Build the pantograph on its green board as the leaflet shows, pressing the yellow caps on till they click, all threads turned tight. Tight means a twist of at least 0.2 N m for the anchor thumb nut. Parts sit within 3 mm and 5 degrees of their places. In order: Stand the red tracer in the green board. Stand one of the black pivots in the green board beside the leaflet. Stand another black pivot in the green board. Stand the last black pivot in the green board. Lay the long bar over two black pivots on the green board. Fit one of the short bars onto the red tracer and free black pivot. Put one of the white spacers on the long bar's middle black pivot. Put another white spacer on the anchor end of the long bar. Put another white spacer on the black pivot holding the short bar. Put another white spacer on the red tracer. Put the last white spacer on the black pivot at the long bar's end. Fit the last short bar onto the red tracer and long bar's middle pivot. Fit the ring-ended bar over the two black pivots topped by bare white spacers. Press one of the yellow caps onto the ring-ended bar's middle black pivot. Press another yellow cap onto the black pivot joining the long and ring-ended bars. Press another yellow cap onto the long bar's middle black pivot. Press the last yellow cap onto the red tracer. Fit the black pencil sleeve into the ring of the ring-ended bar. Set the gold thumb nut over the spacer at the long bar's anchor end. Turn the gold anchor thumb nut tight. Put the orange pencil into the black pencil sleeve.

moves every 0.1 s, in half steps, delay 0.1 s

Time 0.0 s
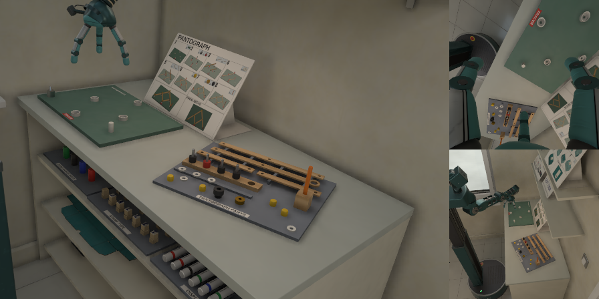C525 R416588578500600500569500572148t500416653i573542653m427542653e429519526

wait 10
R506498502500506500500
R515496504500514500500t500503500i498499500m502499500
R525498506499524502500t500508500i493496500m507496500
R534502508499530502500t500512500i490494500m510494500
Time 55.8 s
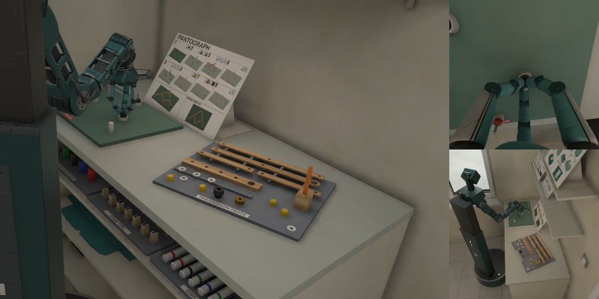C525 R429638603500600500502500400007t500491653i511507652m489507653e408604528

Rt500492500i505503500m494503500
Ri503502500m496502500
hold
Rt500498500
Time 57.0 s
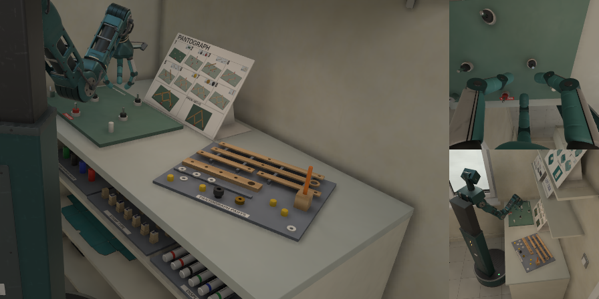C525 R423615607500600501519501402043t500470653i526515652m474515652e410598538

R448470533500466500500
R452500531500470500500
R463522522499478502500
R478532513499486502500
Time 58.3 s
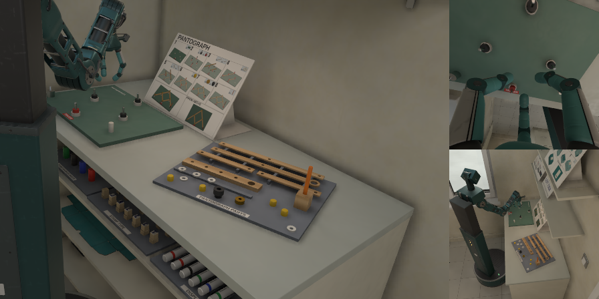C525 R412615615500600500545500411044t500470653i526515652m474515653e408593545

B500500460
B500500452
B500500445
B500500439
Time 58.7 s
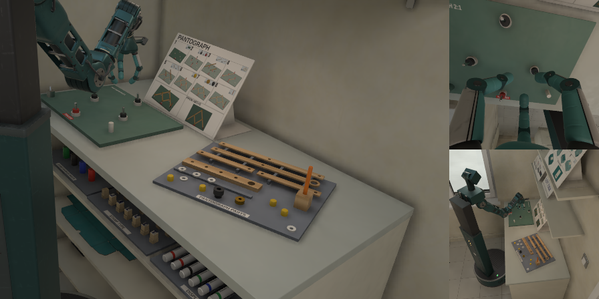C525 R428615612500600500534500406044t500470653i526515652m474515653e416593544

R503500500 B500500433
B500500428
B500500424
B500500421
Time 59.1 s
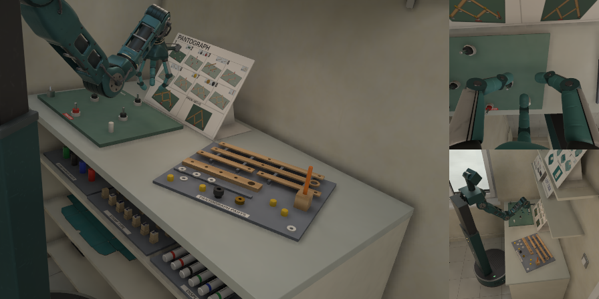C525 R456615603499600500515500401044t500470653i526515652m474515653e430593538

B500500419
B500500419
B500500420
B500500421
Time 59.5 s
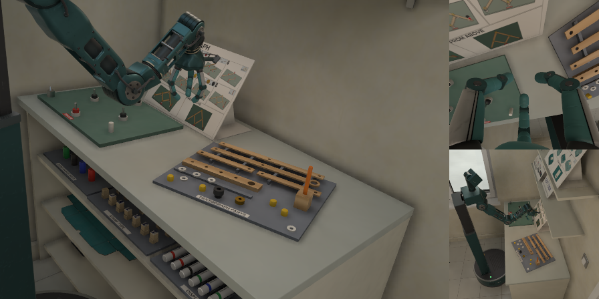C525 R490615581499600500488500401044t500470653i526515652m474515653e449593525

B500500423
B500500427
B500500432
B500500438
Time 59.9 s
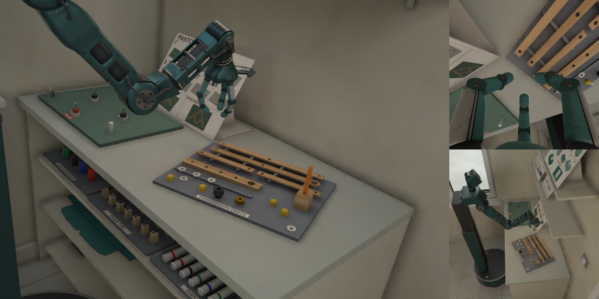C525 R512615557499600500465500406044t500470653i526515652m474515653e459593511

B500500445
R499498502 B500500453
B500500461
R499500502 B500500469
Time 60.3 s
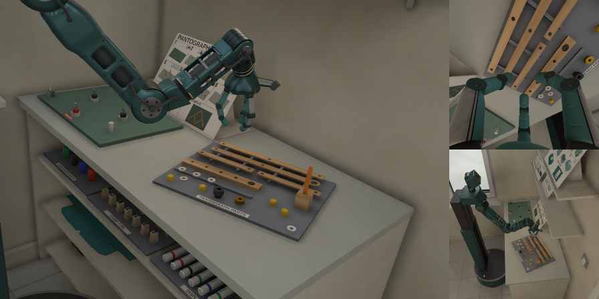C525 R523615539499600500452500412044t500470653i526515652m474515653e464593503

R499500502 B500500478
B500500488
R499500502
hold
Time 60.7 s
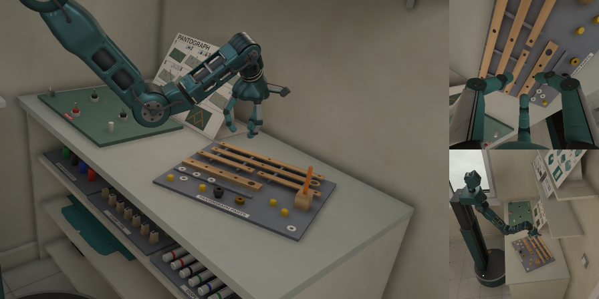C525 R528614530499600500446500416044t500470653i526515652m474515653e466593499

R499500502
hold
R500500500500498500500
hold
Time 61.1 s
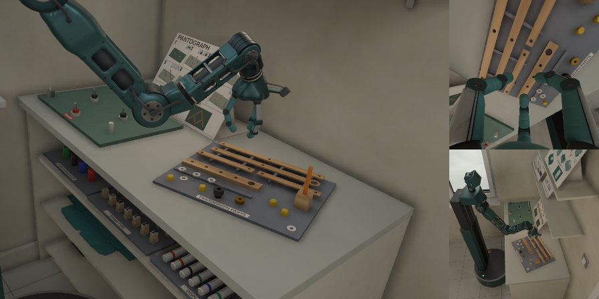C525 R527614530499600500446500416044t500470653i526515652m474515653e466593499

hold
R500502500
R500514500e500514500
R500530500e500530500
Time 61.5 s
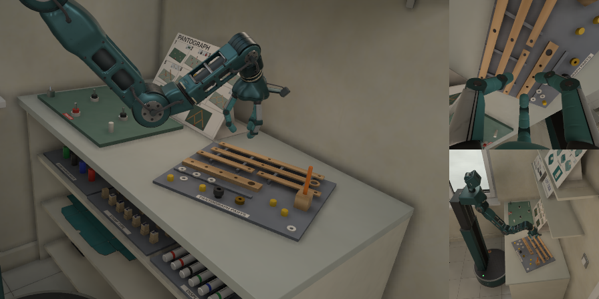C525 R528616530500600500447500415044t500470653i526515652m474515653e466594499

R500536500e500538500
R500530500e502532501
R500516500e502518501
hold
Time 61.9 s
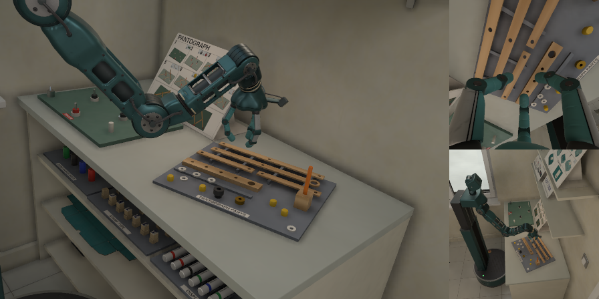C525 R527622530499600500447500415044t500470653i526515652m474515653e466600499

hold
hold
hold
R511482508
R526468519500498500500
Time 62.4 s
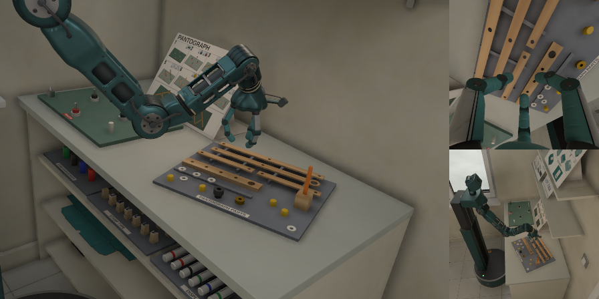C525 R528622531499600500447500415044t500470653i526515652m474515653e467599499

R548476536500496500500
R566498549500494500500
R572524554500494500500
R569548552501494498500
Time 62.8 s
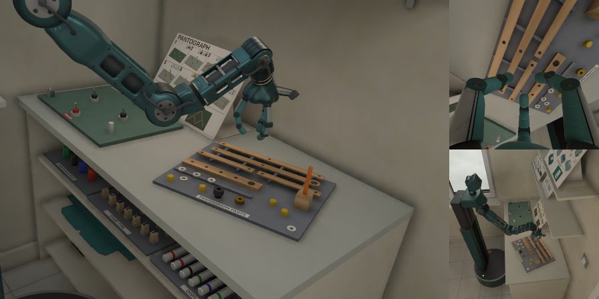C525 R537618537499600500449500414044t500470653i526515652m474515653e474591503

R553560540
R535558526501496498500
R521546516
R510532507
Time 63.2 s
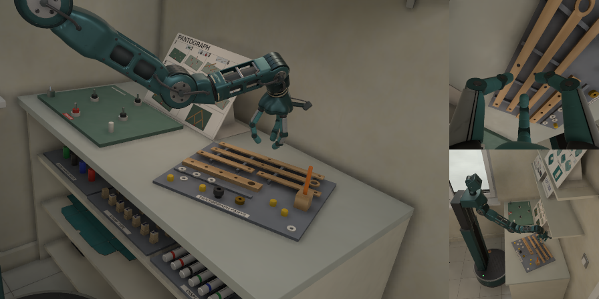C525 R549629546498600500452499412044t500469653i526515652m474515653e480581508

R503520502500500497500
R502510501
R502506501
hold
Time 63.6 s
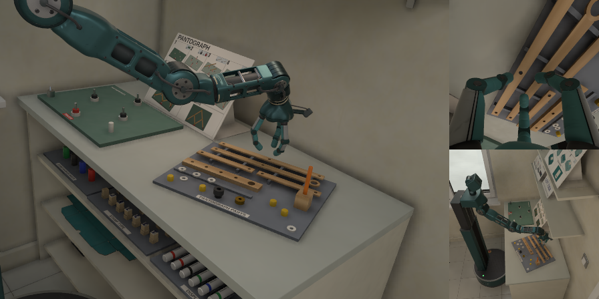C525 R550634547499600500452500412044t500469653i526515652m474515653e481580508

hold
hold
R501516498
R503532500
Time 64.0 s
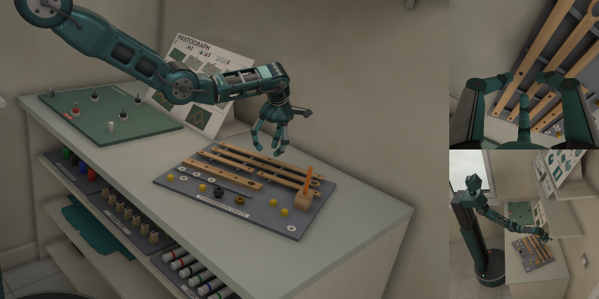C525 R550635547500600500452500412044t500469653i526515652m474515653e481580508

R503534500
R502530501
R500526500
R500522500
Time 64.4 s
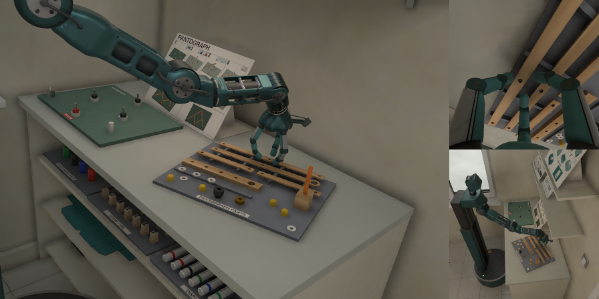C525 R551643547499600500452500412044t500469653i526515652m474515653e481579508

R500512500
R500504500
hold
Rt500503500i498499500m503499500
Rt500506500i496498500m504497500
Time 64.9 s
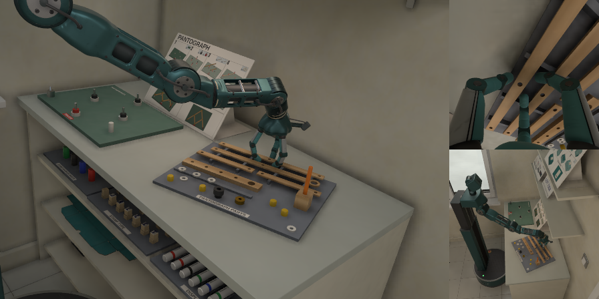C525 R551644547499600500452500412043t500470653i526515652m474515653e481579508

Ri496498500
Rt500506500i496498500m504497500
Rt500506500i496498500m504497500
Rt500501500i496498500m505497500
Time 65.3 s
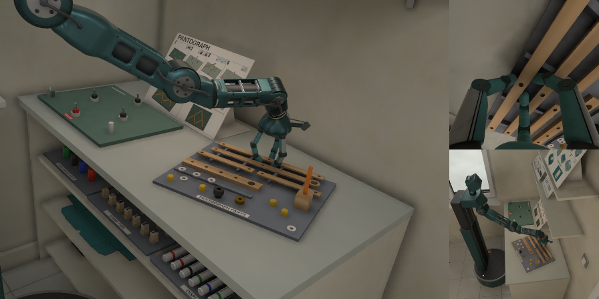C525 R551644547499600500452500412033t500476653i522513653m478513653e481579508

Ri495497500m500500499
hold
Ri495497499
Ri494497499m499500500
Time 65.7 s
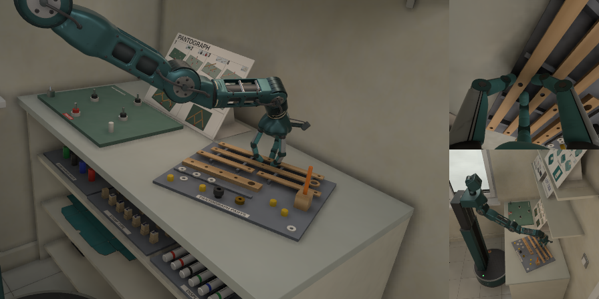C525 R551644547499600500452500412031t500475653i519511653m479512652e481579508

Rt500505498i496498498m503499499
Rt500508497i494497497m506497498
Ri495497497
Rt500506498m504498499
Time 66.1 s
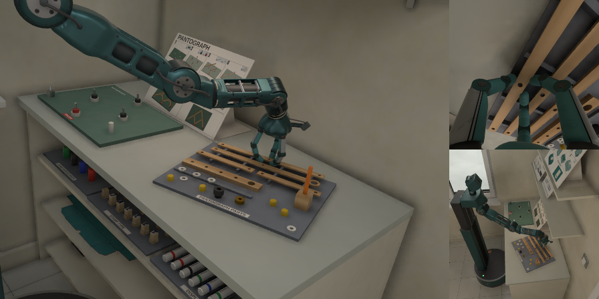C525 R551644547499600500452500412028t500476653i517510652m480511651e481579508

Ri496497498
Rm502498499
hold
R500496500
R499476502
R493452502i497497498m502498499
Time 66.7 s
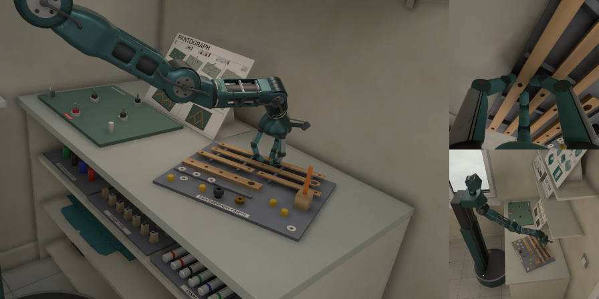C525 R551644547499600500452500412027t500476653i517510652m481511651e481579508

R481428508500498500500i497497498m502498499
R468414516500496500500i497496498m502498499
R452412524500492500500t500507498i497496499m501497500
R440424530500490500500i497496499m501497499
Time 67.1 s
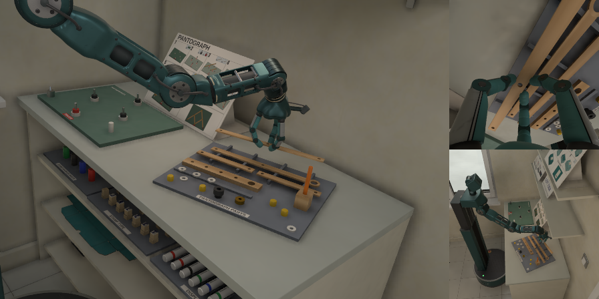C525 R546627550500600500454500411027t500476653i517510652m481511651e477584510

R435452534499490502500i497496499m502497499
R438480533499490502500i497496498m502497498
R454508525499492502500i497496498m501497499
R472524514i498496498m501497499
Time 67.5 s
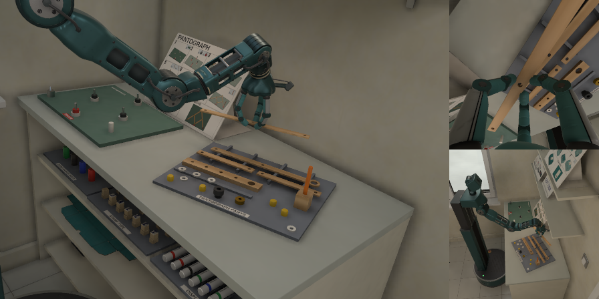C525 R533619557501600500461500408027t500476653i517510652m481511651e471589513

R488520506502498501500t500507497i498496498m501497499
Ri498496498m501497499
Ri498496499m501497500
Ri498496499m501497500
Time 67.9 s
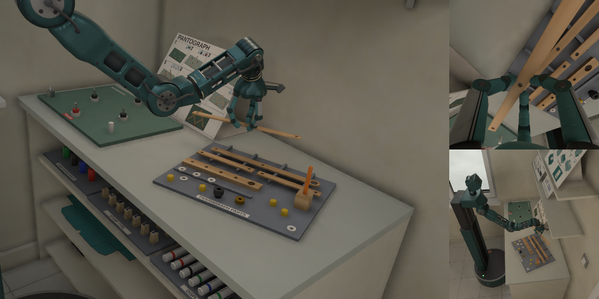C525 R530622558500600500462500407027t500476653i517510652m481511651e470591513

Ri498496499m501497499 B499500500
Ri497496499m501497499 B491500500
Ri497496499m501496499 B478500500
Ri497496499m501497499 B463500500
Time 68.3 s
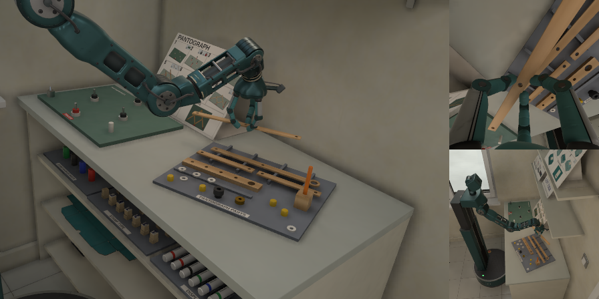C525 R530623557500600500462500407028t500476653i517510652m481511652e469591512

Ri497496498m501496499 B451500500
Ri497496498m501496499 B445500500
Ri497496498m501496499 B444500500
Ri498496498m501496499 B450500500
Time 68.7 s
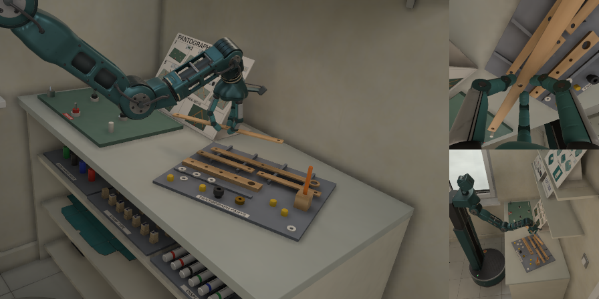C525 R513622546500600501462500407027t500476653i517510652m481511652e453591501

Ri498496498m501496499 B460500500
Ri498496499m501496499 B474500500
Ri498496499m501496499 B489500501
R505504504499500502500i498496499m501496499 B499500506
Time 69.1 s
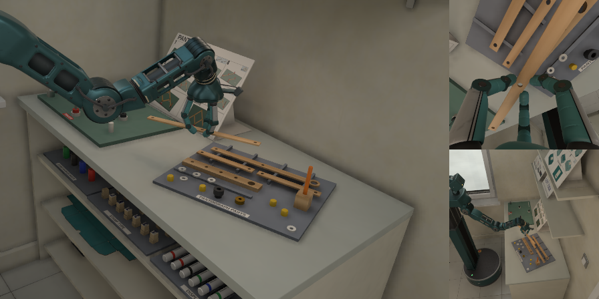C525 R497621536500600501462501407027t500476653i517510652m481511652e438591492

Ri497496498m501496499 B501500516
Ri497496498m501496499 B500500529
R496498502i497496498m501496499 B500500540
Ri498496499m501496499 B500500550
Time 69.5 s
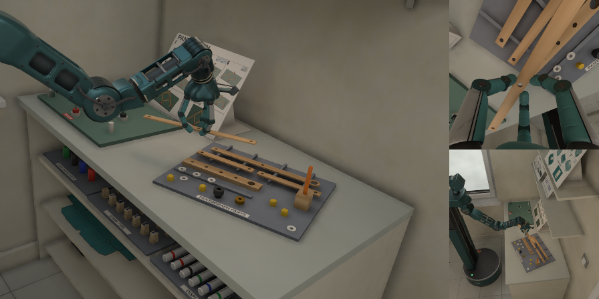C525 R494623543499600500466500406027t500476653i517510652m481511652e435591495

R496498502i498496499m501496499 B500500558
Ri498496499m501496499 B500500565
Ri497496498m501496499 B500500571
R499500502i497496498m501496499 B500500575
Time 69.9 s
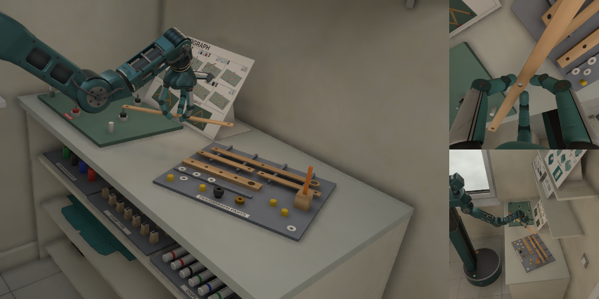C525 R475622564499600500483500401028t500476653i517510652m481511652e427591507

Ri497496498m501496499 B500500577
Ri498496499m501496499 B500500577
Ri498496499m501496499 B500500577
Ri498496499m501496499 B500500574
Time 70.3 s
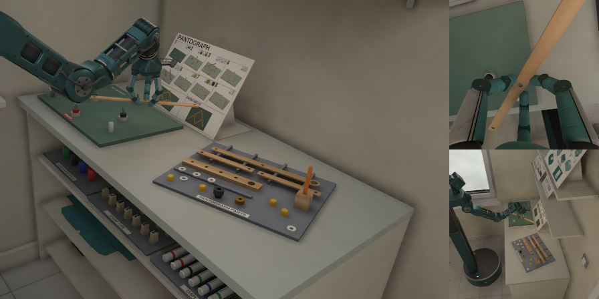C525 R446622587500600500506500400027t500476653i517510652m481511652e412591520

Ri497496498m501496499 B500500568
Ri497496498m501496499 B500500561
R501500498i497496498m501496499 B500500553
Ri498496499m501496499 B500500544
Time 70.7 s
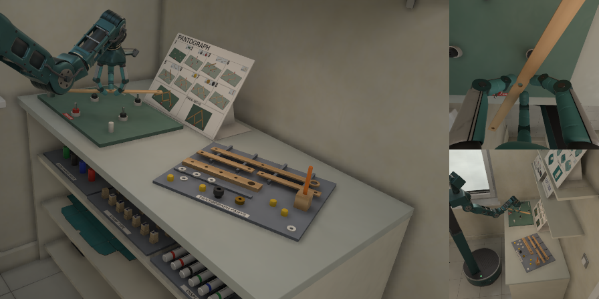C525 R412622602500600500529500404027t500476653i517510652m481511652e393591530

Ri498496499m501496499 B500500533
R503500500i498496499m501496499 B500500522
Ri497496498m501496499 B500500511
R504498498i497496498m501496499 B506500503
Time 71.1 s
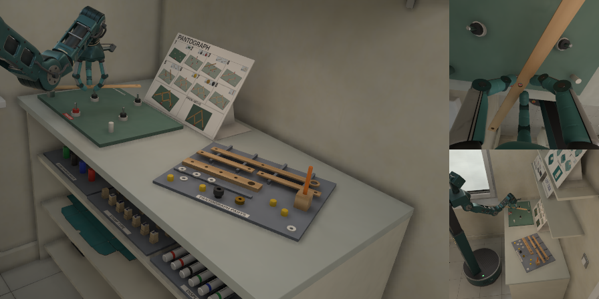C525 R399622606500600500537500407027t500476653i517510652m481511652e388591532

Ri497496498m501496499 B520500499
Ri498496498m501496499 B535500499
Ri498496498m501496499 B544500499
Ri498496499m501496499 B545500499
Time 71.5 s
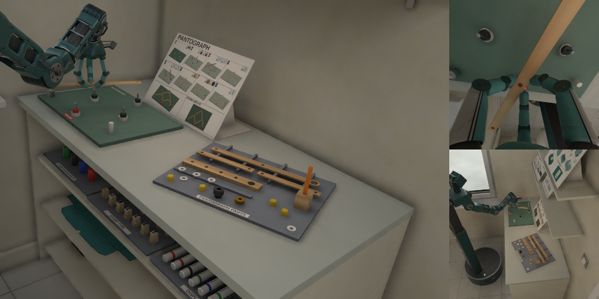C525 R401621612500600501537501407027t500476653i517510652m481511652e389591539

Ri498496499m501496499 B538500499
Ri497496499m501496499 B523500500
Ri497496498m501497499
Ri497496498m501496499
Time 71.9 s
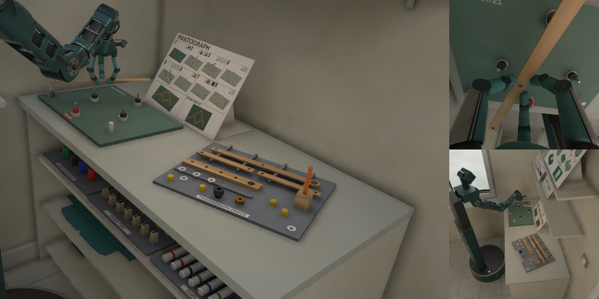C525 R405623630499600499537500407027t500476653i517510652m481511652e393591555

Ri497496498m501496499
Ri498496499m501496499
Ri498496499m501496499
Ri498496499m501496499
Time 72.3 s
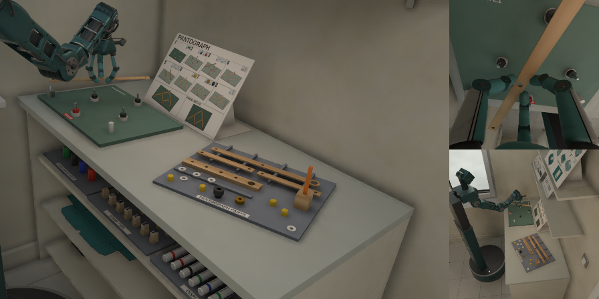C525 R404622628500600500537500407027t500476653i517510652m481511651e393591555

Ri497496498m501497499
Ri497496498m501497499
Ri497496498m501497499
Ri498496499m501496499
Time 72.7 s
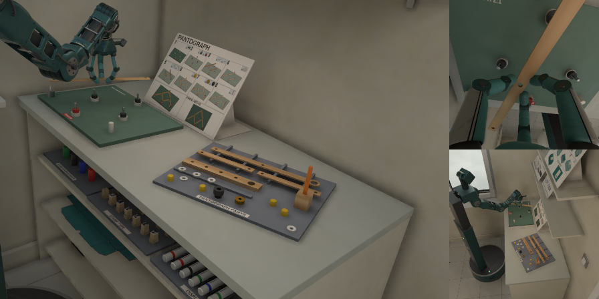C525 R404622629500600500537500407027t500476653i517510652m481511651e393591555

R498492503500502500500i498496499m501496499
R494472505500506500500i498496499m501496499
R486462512500514500500i497496498m501497499
R477468520500522500500i497496498m501497499
